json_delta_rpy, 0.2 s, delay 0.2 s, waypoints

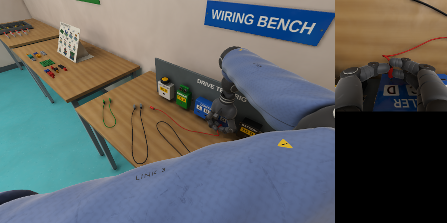R 745 -623 59, 1 0 -100, 44 90 0, 1, tips 0 -15 158, 15 5 161, -15 13 162. Base. Camera 178 -563 648, 70 25 -67, 33 -95 -1

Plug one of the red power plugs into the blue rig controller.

{"arm": {"position": {"x": 15.5, "y": -5.6, "z": 1.7}, "rotation": {"roll": -0.1, "pitch": -0.1, "yaw": 0.0}, "grip": 0.00, "thumb": {"thumb_x": 0.0, "thumb_y": 16.0, "thumb_z": -10.0}, "index": {"index_x": 0.0, "index_y": -14.2, "index_z": -9.1}, "middle": {"middle_x": 0.0, "middle_y": -17.0, "middle_z": -9.9}}}
